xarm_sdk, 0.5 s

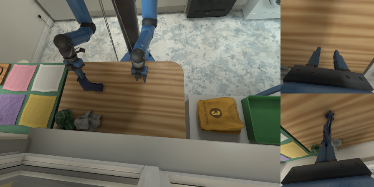R 494 -203 364, 35 -5 -93, 15 99 0, 6. L 461 162 260, 13 -2 -99, 17 99 0, 44. Base. Camera 812 276 1028, -31 -14 -94, -8 99 -12
right.set_servo_cartesian([493.9, -203.3, 364.2, 180.0, 21.0, 171.2])
right.set_gripper_position(51)
left.set_servo_cartesian([460.6, 161.6, 259.8, 179.9, 7.9, 170.2])
left.set_gripper_position(394)
base.move(0.0, 0.0, 0.0)

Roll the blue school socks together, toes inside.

right.set_servo_cartesian([502.0, -222.1, 397.3, 179.9, 24.8, 170.9])
right.set_gripper_position(26)
base.move(0.1, 0.2, 0.0)
